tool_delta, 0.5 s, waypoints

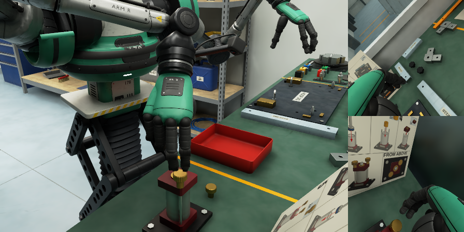R 7 260 428, 1 100 1, -15 1 -99, 31, tips 15 24 124, 24 69 125, 7 70 125, -10 40 66, -21 39 60. L 363 177 934, 1 100 0, -66 1 75, 96, tips 15 12 123, 21 -106 124, 4 -106 125, -12 -107 122, -28 -104 102. Base. Camera 435, -1 40 92, 100 2 0

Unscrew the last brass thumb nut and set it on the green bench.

R497504531500500501501t500500500i500499500r500500500l501500499 L500500500 B500500500
